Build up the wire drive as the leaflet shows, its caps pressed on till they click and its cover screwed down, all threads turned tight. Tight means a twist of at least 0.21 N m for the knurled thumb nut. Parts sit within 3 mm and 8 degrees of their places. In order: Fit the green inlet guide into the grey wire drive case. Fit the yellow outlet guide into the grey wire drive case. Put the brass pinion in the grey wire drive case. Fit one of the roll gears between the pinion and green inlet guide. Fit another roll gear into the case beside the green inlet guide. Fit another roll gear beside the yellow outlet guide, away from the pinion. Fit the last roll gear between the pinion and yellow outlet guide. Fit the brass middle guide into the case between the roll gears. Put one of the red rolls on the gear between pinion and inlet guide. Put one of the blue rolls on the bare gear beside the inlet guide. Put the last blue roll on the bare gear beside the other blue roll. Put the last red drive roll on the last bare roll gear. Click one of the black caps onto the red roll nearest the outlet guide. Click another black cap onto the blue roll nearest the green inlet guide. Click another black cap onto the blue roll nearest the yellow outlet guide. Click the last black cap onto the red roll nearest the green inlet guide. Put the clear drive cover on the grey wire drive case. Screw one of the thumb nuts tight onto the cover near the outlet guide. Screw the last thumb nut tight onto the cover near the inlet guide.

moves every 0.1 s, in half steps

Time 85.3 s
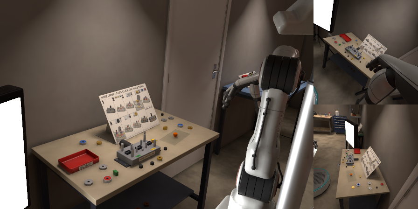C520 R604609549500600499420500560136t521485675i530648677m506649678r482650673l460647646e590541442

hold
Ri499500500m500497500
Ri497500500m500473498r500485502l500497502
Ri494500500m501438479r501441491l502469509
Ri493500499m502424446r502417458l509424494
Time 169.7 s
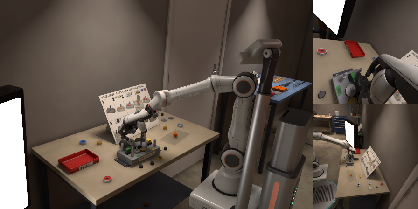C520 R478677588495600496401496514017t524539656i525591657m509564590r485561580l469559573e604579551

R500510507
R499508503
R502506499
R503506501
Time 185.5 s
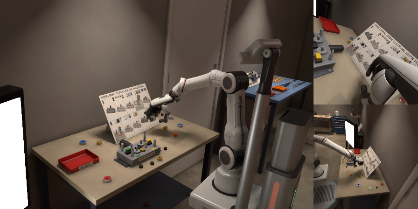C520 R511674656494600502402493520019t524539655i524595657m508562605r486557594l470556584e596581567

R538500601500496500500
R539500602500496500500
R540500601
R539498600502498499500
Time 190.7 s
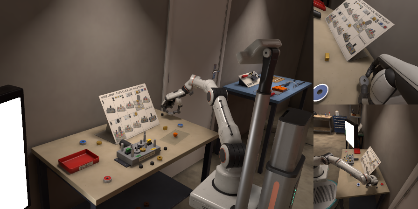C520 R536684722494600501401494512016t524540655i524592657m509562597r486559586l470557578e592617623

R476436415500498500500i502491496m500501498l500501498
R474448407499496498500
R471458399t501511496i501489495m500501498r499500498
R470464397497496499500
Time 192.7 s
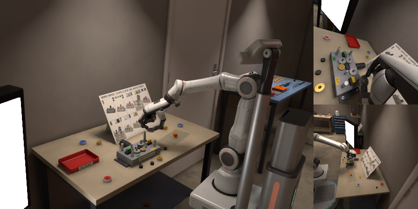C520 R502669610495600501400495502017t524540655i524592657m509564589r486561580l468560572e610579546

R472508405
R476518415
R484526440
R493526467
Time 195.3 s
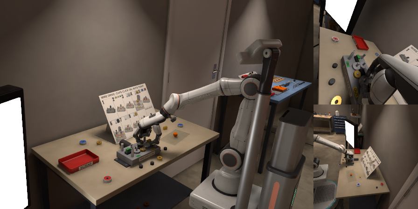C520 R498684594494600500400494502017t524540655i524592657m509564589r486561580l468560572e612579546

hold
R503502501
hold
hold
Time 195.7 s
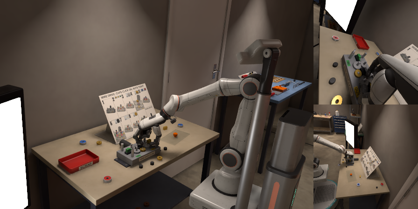C520 R498685594494600500400494502017t524540655i524592657m509564589r486561580l468560572e612579546

Rt500512496i502487494
Rt500504498i501496498
Rt500499500i500501500
Rt500498500i500502500
Rt500497500i500502500
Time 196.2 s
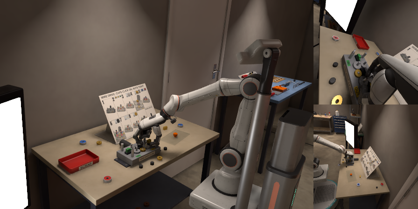C520 R498685594494600500400494502018t524540655i524593657m509564589r486561580l468560572e612579546

R500500500i500502500
R500500500
hold
R501496502
R501480502
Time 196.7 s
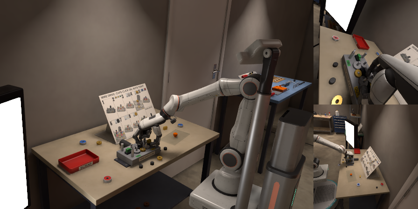C520 R498685594494600500400494502021t524537655i524595657m509564589r486561580l468560572e612579546

R501462506499502498500
R504446523499510498500
R505440548499516498500
R509444571499520498500t499500500i500501500m500499503r500499502l500499502
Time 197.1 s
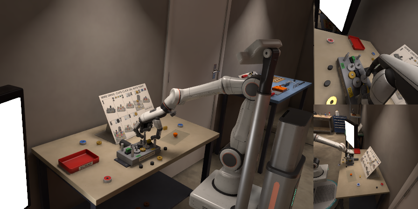C520 R498675599495600500400495508021t524537655i524595657m509564589r486561580l468560572e614579544

R512456588499524498500t500501500m500498509l501497504
R515468598501526497500t500501500i500500499m500497511r500497508l501497508
R520478602501524497500m500499510r500498506l501499504
R523486603501524497500m500500507l501500502
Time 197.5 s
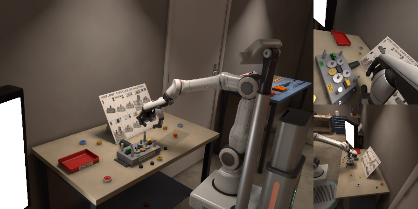C520 R501667619496600499403496526019t524538655i524595657m509561600r486558587l469557579e609579547

R527492602502524499500m500501505r500500503l501500502
R532498602503526498500
R533504601503526498500r500500503l500500502
R537508599503524498500r500500503l500500502
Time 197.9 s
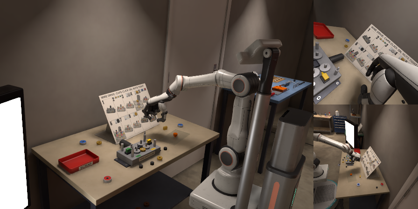C520 R507667638497600500409497541019t524538655i524595656m509562605r486558589l470557581e604579553

R540512597501524497500r500500503l500500502
R543518593501526497500r500500503l500500502
R546524591503526498500r500499502l501499502
R547532588503524498500
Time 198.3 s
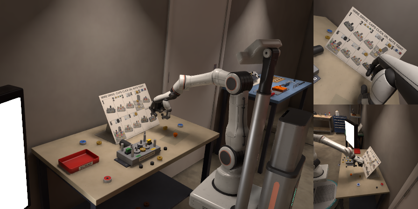C520 R517670661498600499419499559019t524538655i524595656m509562605r486557593l469556584e599580561

R549540585501524497500
R545550573501524497500
R538558561503522498500
R528556539503518498500
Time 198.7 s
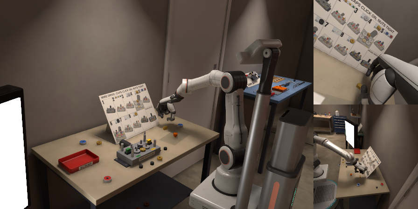C520 R526681677499600498431501572019t524538655i524595656m509562605r486557594l470556584e596582571

R516548519503514498500
R507528508
hold
hold
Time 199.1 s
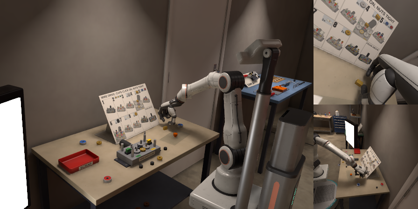C520 R528688680500600499435500576019t524538655i524595656m509562605r486557594l470556584e595582573

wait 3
R501498497
hold
R501498497
hold
hold
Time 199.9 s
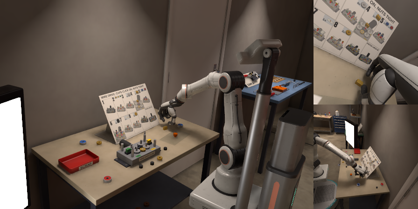C520 R528688680500600500435500576019t524538655i524595656m509562605r486557594l470556584e595582573

R495514496500504500500t500505500i500495500
R491528492500506500500
R493532492500504500500i500495500
R500526496i500496500
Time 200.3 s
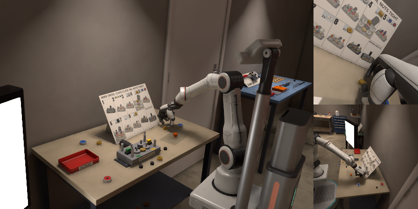C520 R527692679500600500437500578013t524543655i524591657m509562605r486557594l470556584e593583574

R502520499t500501500
R502518499t500502500i500498500
R502512499t500500499i500497499r500500499
Rt500504498i501494498m500500497r500501497l500500497
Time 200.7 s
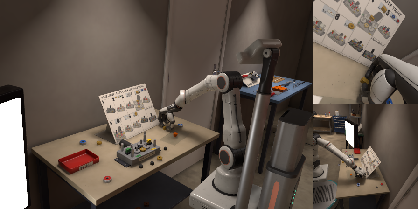C520 R527696679500600500437500578010t524544655i525588657m509562605r486557594l470556584e593583575

Rt500500499i500499499m500500501r499500500l501500500
Rt500500501i500501501m500500501r500500501l500500501
Rt500501501i500499501
Rt500504501i500496501
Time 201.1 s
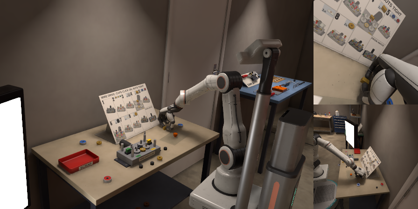C520 R527697679500600500437500578008t524545655i525587657m509562605r486557594l470555584e593583576

Rt500505500i500495500
Rt500505500i501495500
Ri501494500
Rt500499499i500499499
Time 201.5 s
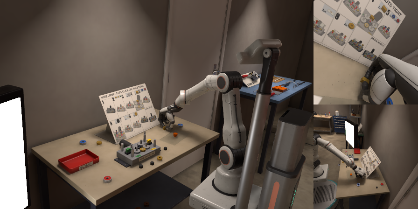C520 R527696679500600500437500578001t524550655i526582658m509562605r486557594l470556585e593583575

Rt500503498i500496497m500500498r500500498l501500498
Rt501507496i501492495m500499495r500500496l501500496
Rt501510495i502490495r500500496
Rm500500495r500500496l501501496
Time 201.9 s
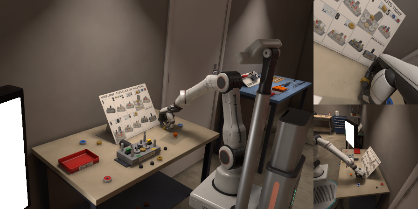C520 R527697679500600500437500578000t524550654i526580656m509561601r486557590l470556581e593583576

Rt501511496i502490495m500500495r500500496l501501496
Rr500500496
Rm500500496r500501496l500501497
R501496497m500500496r499501496l500501497
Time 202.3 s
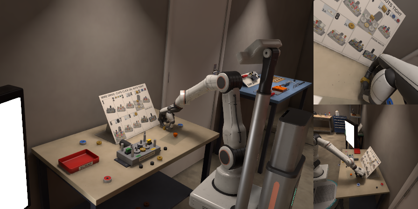C520 R527697679500600500437500578000t524551654i526581656m509561596r487557585l470557577e593583576

R501486497
R500474496t502510496m500501496r499501497l500501497
R501462490
R501452478
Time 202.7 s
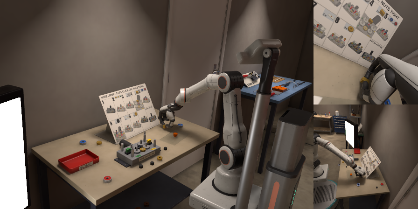C520 R527692678500600500437500578000t524551654i526581656m509562590r486558582l469558573e594582573

R503440457500498500500m500502498r500502498l500501499
R501434434
R497442416499496498500
R495454404497494499500r500502499
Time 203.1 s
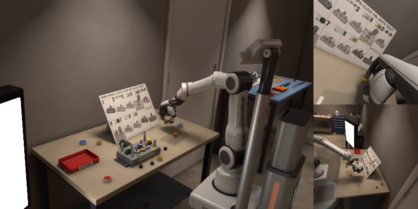C520 R527681668500600501437499577000t525551654i526581656m509564589r486560580l469559572e600579559

R489462398497494499500
R484468396497494499500
R478476395497494499500
R472482396
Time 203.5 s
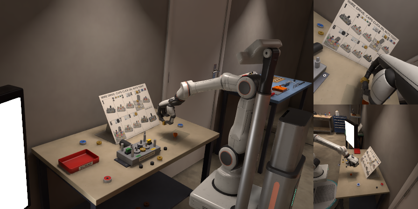C520 R524673644500600501433499575000t525551654i526581656m509564589r486561579l469559572e611579544

R465486396496494500500
R460490399495492499500
R453496403
R446498404497494499500
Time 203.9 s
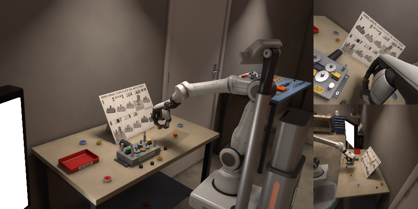C520 R515671622501600500431500572000t525551654i526581656m509564589r486561579l469559572e619581539

R440500405497494499500
R435502408496494500500
R430508416496494500500
R429516421497494502500
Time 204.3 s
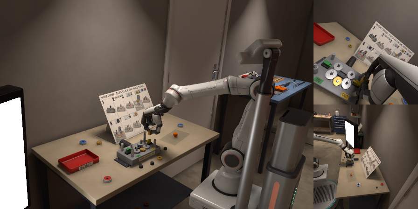C520 R501671603501600500428500570000t525551654i526581656m509564589r486561579l469559572e620580544

R433526433
R442536444497496502500
R460538463
R477534481
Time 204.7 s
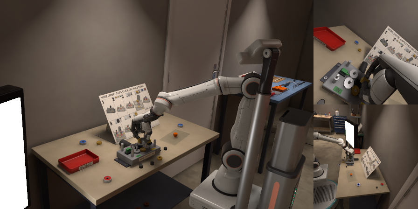C520 R489678591501600500427501568000t525551654i526581656m509564589r486561579l469559572e611579549

R492520493498500501500
hold
hold
hold
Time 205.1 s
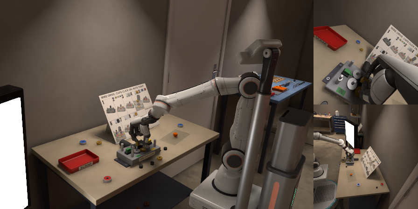C520 R488681590501600499427501568000t525551654i526581656m509564589r486561579l469559572e609579550

hold
hold
hold
R502498503
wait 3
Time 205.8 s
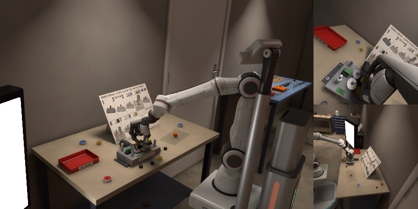C520 R488681591501600499427501568000t525551654i526581656m509564589r486561579l469559572e609579550

R504506500505504504500
R506510499508506509500
R505510497506504506500
R504508500
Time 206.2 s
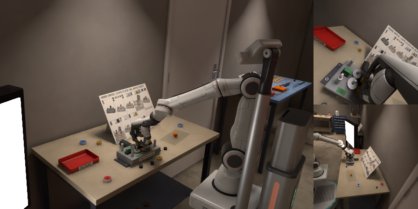C520 R488682591497600503429496570000t525551654i526581656m509564589r486561579l469559572e610579550

R503510501
R501510502
R500506500
R502504499
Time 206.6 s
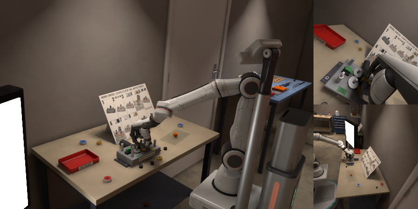C520 R488685591497600503429496570000t525551654i526581656m509564589r486561579l469559572e609579550

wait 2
Rt501508497i501492496
Rt500503499i500497499
Rt500499500i500501500
Rt500498500
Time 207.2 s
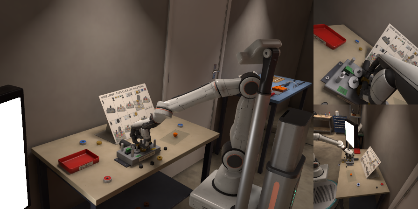C520 R488685591497600503429496570002t525550654i526582657m509564589r486561579l469559572e609579550

R501500502t500498500i500502500
Rt500498500i500502500
Rt500495500i499506500m500499503r500499502l500499502
Rm500499508l500500504
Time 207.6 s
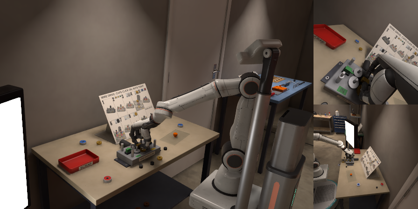C520 R488685591497600503429496570008t524546654i525586657m509563590r486560581l469559573e609579550

Rt500498500m500499508r500497508l501497507
Rm500500509r500498505l501499504
R503496501m499500508r500496506l501498506
R502480499i500499500m500500503r500497505l501499506
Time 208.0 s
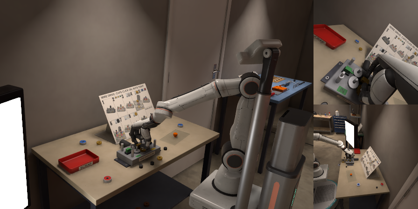C520 R489684591497600503429496570010t524545654i525589657m509563602r486556588l469556581e609579550

R500460496m500500503l501498504
R491440480m500500503r500500503l500500502
R481436460500498500500r500501502l500500501
R470440436500496500500m500500502
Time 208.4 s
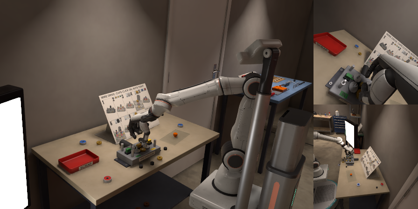C520 R485672585496600504428495569009t524545654i525588657m509562604r486556592l469556584e613579550

R463454420499494498500r500501502
R456470408496494498500
R454484404496494498500
R453498403496492498500
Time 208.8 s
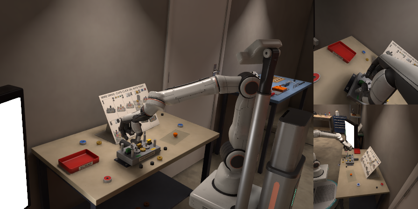C520 R477666568497600503426496567009t524545654i525588657m509562605r486557594l469556585e607579551

R455506403496492498500
R456518405496494498500
R455526406497494499500
R458536411497492499500
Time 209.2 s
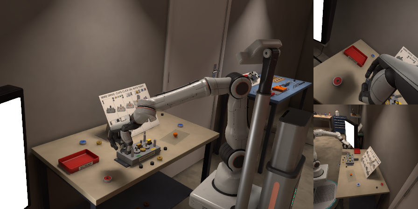C520 R466670545499600502422498563009t524545654i525588657m509562605r486557594l469556585e594580548

R460546415496492500500
R467560427496494500500
R472568440496496500500
R482564462
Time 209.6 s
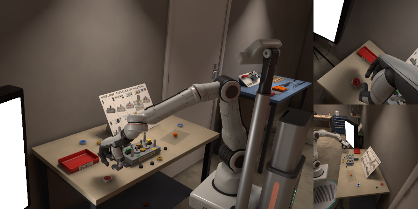C520 R458683530501600501420500560009t524545654i525588657m509562605r486557594l470556585e581582543

R491552480
R499530494
hold
hold
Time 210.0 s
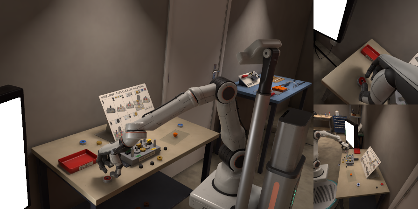C520 R458689528500600500420500560009t524545654i525588657m509562605r486557594l470556585e578584542

hold
R495516507t500497500i500503499
R490532510t499492500i499508499
R493536508t499487502i499512499
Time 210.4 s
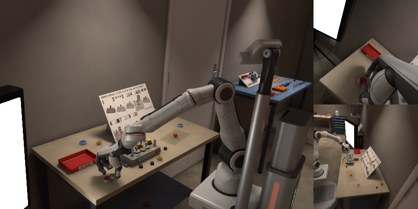C520 R456694529500600500420500560017t524540654i524594656m509562605r486557594l470556585e575584541

R499528503i499509500
R503522501t500495500
R503522501
hold
